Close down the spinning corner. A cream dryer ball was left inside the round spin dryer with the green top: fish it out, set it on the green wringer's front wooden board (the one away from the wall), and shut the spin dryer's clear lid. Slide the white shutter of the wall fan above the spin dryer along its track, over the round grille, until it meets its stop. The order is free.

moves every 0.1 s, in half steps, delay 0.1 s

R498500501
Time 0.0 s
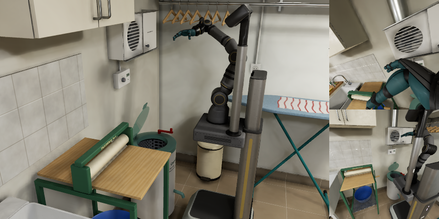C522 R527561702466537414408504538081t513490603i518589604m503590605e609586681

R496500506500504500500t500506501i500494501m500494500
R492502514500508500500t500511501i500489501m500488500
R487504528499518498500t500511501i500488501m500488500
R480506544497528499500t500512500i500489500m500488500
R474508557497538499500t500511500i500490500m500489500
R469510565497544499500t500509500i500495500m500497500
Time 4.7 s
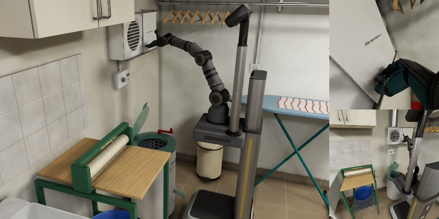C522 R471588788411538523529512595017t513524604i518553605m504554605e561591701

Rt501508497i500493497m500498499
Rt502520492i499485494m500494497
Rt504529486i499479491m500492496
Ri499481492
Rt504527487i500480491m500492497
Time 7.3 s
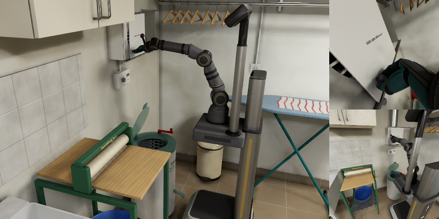C522 R450588732411539523530512595009t513529603i517551605m504550604e559589682

R491496460
R496496474t501509497
hold
hold
hold
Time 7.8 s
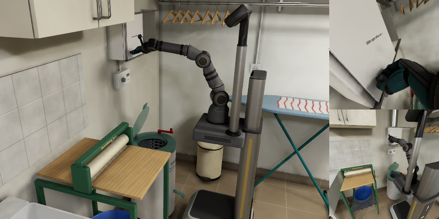C522 R448588727411539523530512595009t513529603i519552605m504550605e558589681

Rt501504499i499493498m500498499
Rt500499500i500499500m500499500
Ri500501500m500501500
Rt500498500i500501500m500501500
Rt500498500i500501499m500502499
Rt500497500i500501499m500502499
Rt500492501i499505499m500508499
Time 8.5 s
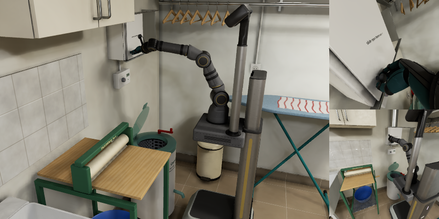C522 R448588726411539523529512595015t513527603i519557606m503554605e558589681

Rt500492501i499506499m500509499
Rt500493501m501508500
Ri498503499m500503500
Rt500498500i499500500m500499500
Ri500499501
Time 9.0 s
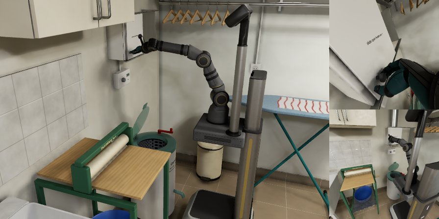C522 R448588725411538523529512595031t513519604i517563605m503562605e558589681

R506498500t500493500i500504501m500504500
R516492498t500488500i500510500m500511500
R534496494499498498500t500483500i500515500m500516501
R548508492496496495500t500481500i500517500m500518500
R557538493493494488500t500482499i500517499m500518500
R554572497488492481500t500487498i500510499
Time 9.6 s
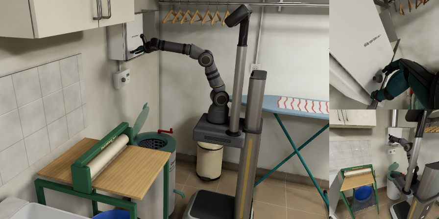C522 R453588724411540522528512595067t513500605i518580606m503580605e566586680

R549606501486490475500i500507499
R542626503483488472500
R541636506482486468500t500498500m500501500
R539640507482486468500
R539642507482486468500
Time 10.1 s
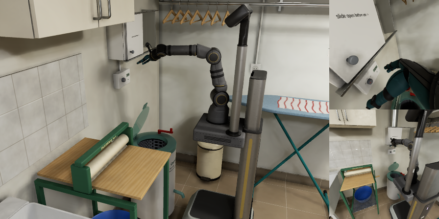C522 R463610724418556510524517596081t512489603i518589604m503589605e574584682

R537642507482486468500
R538640509482486468500
R537640514482486468500
R538640516482486470500
R539640517483486472500
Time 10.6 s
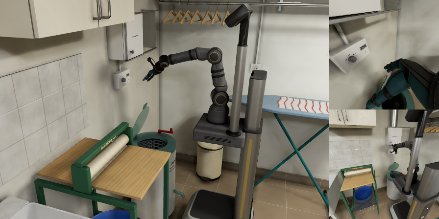C522 R471639725431572495519525595081t513489603i518589604m503589605e574584683

R539640519483486472500
R540640521485488471500
R541640523485488471500
R538640522485488471500
R538642522483486472500
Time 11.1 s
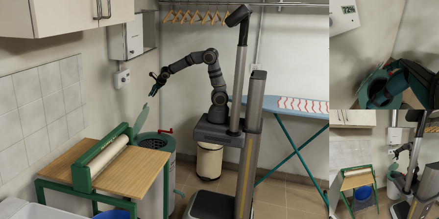C522 R479667728447583481516532593081t513489603i518589604m503589605e566586686

R538642522483486472500
R538642522483486472500
R540640521483488472500
R540640521483488472500
R538640522483488472500
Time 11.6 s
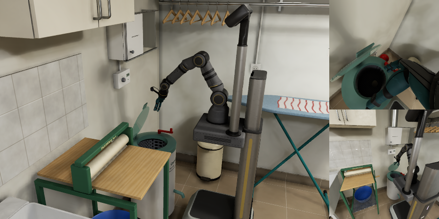C522 R487696731466588467514540591081t513489603i518589604m503589605e552594694

R538642522485486471500
R538642520485486471500e441584569
R531640520486488473500
R518636519487490477500
R501628519488492481500
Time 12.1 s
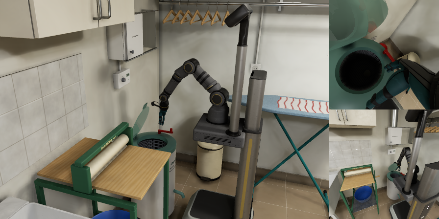C522 R495724735487588455515547587081t513489603i518589604m503589605e540611708

R482622520490492485500
R467614519493494488500
R458606518494494489500
R459590516495496493500
R466570513496498495500
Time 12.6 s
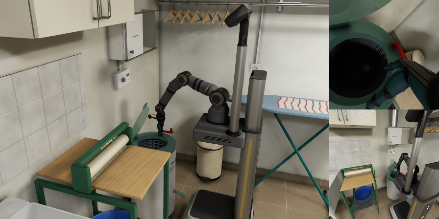C522 R491748739499586449515551585081t513489603i518589604m503589605e532636714

R478546508499498496500
hold
hold
hold
hold
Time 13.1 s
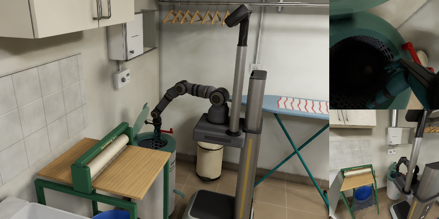C522 R488756740502585448516552584081t513489603i518589604m503589605e531644715

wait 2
R500502500
R500510500e504510505
R500522500e504522505
R500534500e501536504
R500546500e500546500
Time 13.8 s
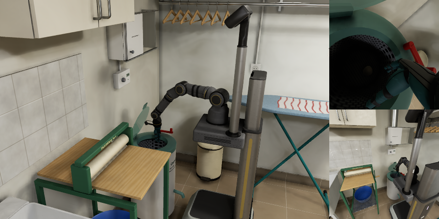C522 R487758740502585448516552584081t513489603i518589604m503589605e531647715

R500560500e500560500
R500564500e500564500
R501564502e500564500
R501558502e499558498
R501552502e500554500
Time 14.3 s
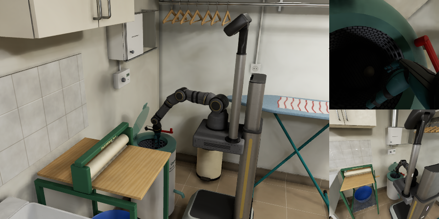C522 R487771740502585448516552584081t513489603i518589604m503589605e531659715

R500556500e499556498
R500554500e502554499
R502558499e500558500
R500556500e503556501
R500558500e502558499
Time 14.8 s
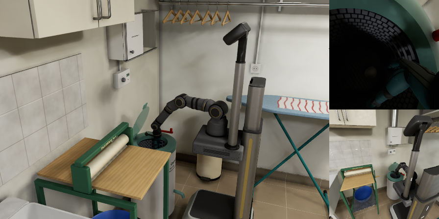C522 R488782740502585448516552584081t513489603i518589604m503589605e531670715

R500560500e500562500
R500560500e499560498
R500556500e499556498
R500552500e499552498
R500552500e503552501
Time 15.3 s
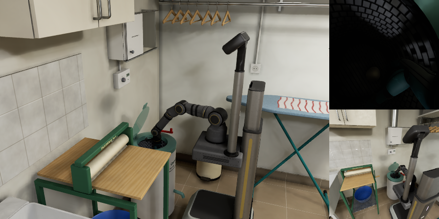C522 R487793740502585448516552584081t513489603i518589604m503589605e531682715

R500556500e502554499
R501556502e503556501
R501554502e500556500
R501550502e500552500
R500540500e500542500
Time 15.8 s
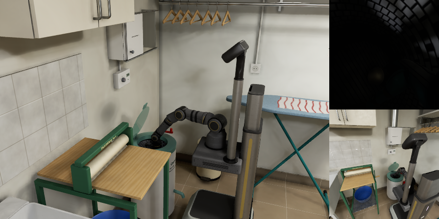C522 R488804740502585448516552584081t513489603i518589604m503589605e531693715

R500528500e500530500
hold
hold
hold
hold
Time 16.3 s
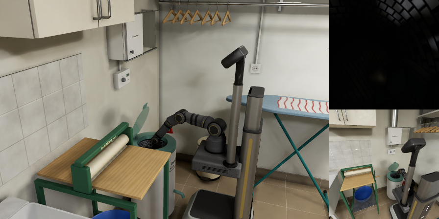C522 R487808740502585448516552584081t513489603i518589604m503589605e531696715

R504512505t500504501i500496501m500496500
R507522512499502498500i500495501m500499500
R510540520497502497500t500510502i500492502m500495500
R511550524496502495500t500501500i500499500m500498500
R509554514i500501500
R508548503t500497500
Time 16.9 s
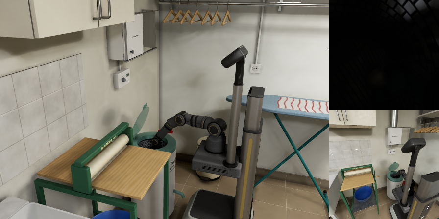C522 R489814743503584446517553583076t513496605i518583606m503585605e532705717

R504536494
R502526493
hold
R501508497
hold
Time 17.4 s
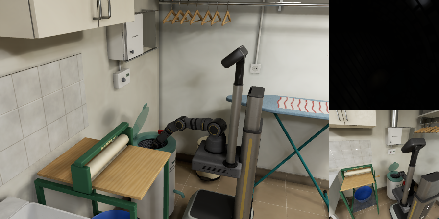C522 R490820742503584446518553583079t513493604i518585605m503585605e533710716

Rt500503500i500497500m500497500
Rt500509500i500492500m500491500
Rt500512500i500488500m500488500
Rt500511500i500489500m500488500
Rt500511500i500489500m500488500
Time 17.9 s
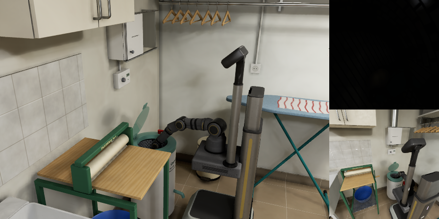C522 R490821742503584446518553583061t513503605i518576606m503576605e533710716

Rt500501500i500501500m500501500
Rt500506500i500499500m500501500
Rt500511500i500497500m500500499
Rt500512500i500494500m500497499
Rt500511500i500492500m500495500
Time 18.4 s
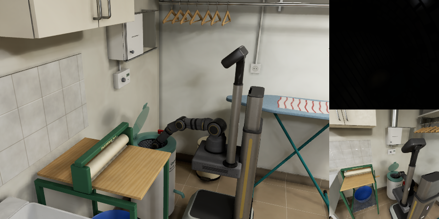C522 R490821742503584446518553583057t513505605i518575605m503575605e533710716

Rm500494500
Ri500492500
Rt501510500
hold
hold
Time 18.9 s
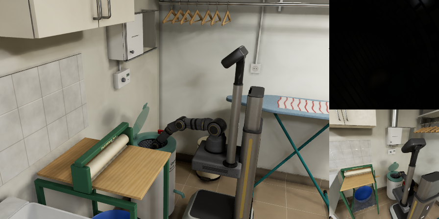C522 R490821742503584446518553583053t513507605i518572606m503572605e533710716

R496486500
R490468497t500511499i499493499
R483442496501500502500
R480418493503498503500
R482396492504498505500
R486380492
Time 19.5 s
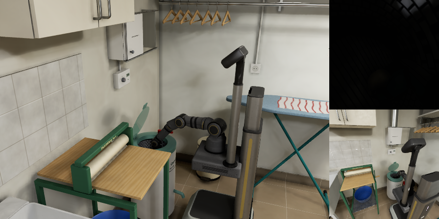C522 R487812741502585447517552584051t513508605i517571605m503572605e531699715

R497368493
R504360494i500493500m500496499
R511356496t500511499i500491500m500494499
R511354496
R514354497
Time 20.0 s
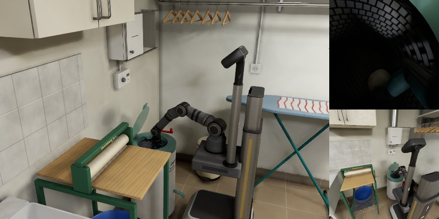C522 R487785740501585448516551584049t513509605i517570605m503570605e535675712

R513354495
R513356495e555412481
R514356492
R518358485
R522360474
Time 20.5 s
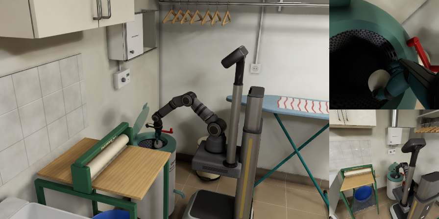C522 R490756739501585448516551584047t513509604i517569605m503569605e545657707

R529366463
R531376458
R528398462
R521424471
R513456482
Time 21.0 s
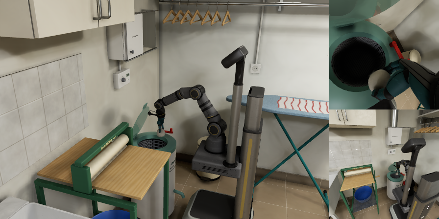C522 R495732732501585448516551585046t513510604i517569605m503569605e557645699

R505478492
hold
hold
hold
R499492487501496502500
R498482471502490506500
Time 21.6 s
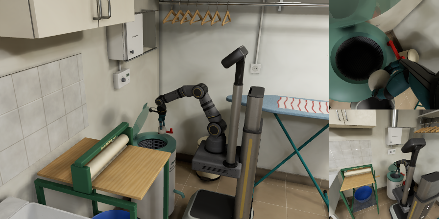C522 R496728730502585448516551584046t513510604i517568605m503569605e558644698

R494466440504480511500
R493454415506470517500
R491442392508464521500
R491436381508458522500
R489432376508458522500t501512499i500492500m500495500
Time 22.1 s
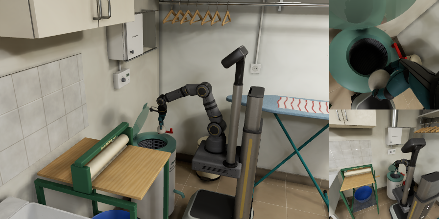C522 R495720716502587451497549587046t513510604i517568605m503569605e568638689

R491432375508456522500
R491430373508456522500
R491432373508456522500
R491432373508456522500
R491432375508456522500
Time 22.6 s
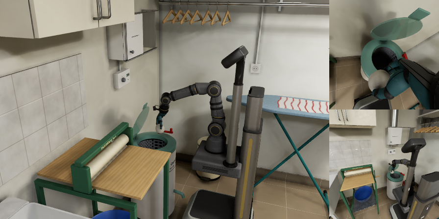C522 R493707691501591458463539584044t513511605i518568606m503568605e581635680

R491430375508456522500
R491430375507458525500
R491430375507458525500
R491432375507458525500
R489432376508456522500
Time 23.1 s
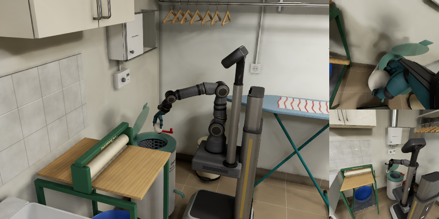C522 R491694668498593464437527573044t513511605i518568606m503568605e588635677

R489434376508456522500
R489440380508456522500
R489448386509456524500
R486462396509456524500
R484476408509456524500
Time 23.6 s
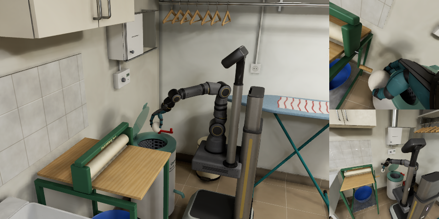C522 R488681642493595469413509549044t513511605i518567606m503568605e588635676

R482490417508456522500
R481494422507456523500
R480498424507456523500
R480498424507458525500
R480500424509458524500
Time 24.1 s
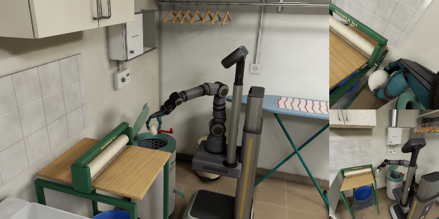C522 R484679625487595472402492521043t513511605i518567606m503568605e583635676

R482498424509456524500
R480500424509456524500
R480498424509456524500
R480498424507456525500
R481498426508456522500
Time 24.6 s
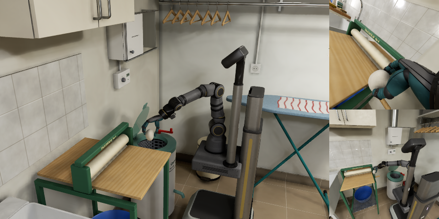C522 R480679610479594474404476490043t513511605i518567606m503568605e576636675

R482498424508456522500
R480498424508458522500
R481498426507458525500
R481498426507458525500
R481502426507458525500
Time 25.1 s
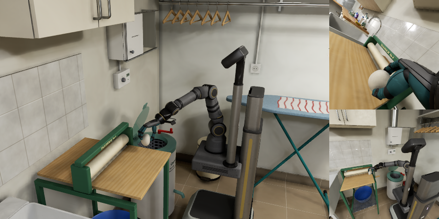C522 R476679594472592473416463461043t513511605i518567606m503568605e565639674

R481508428508460521500
R483522432506468517500
R486536439504478511500
R491546452501488508500
R494548466
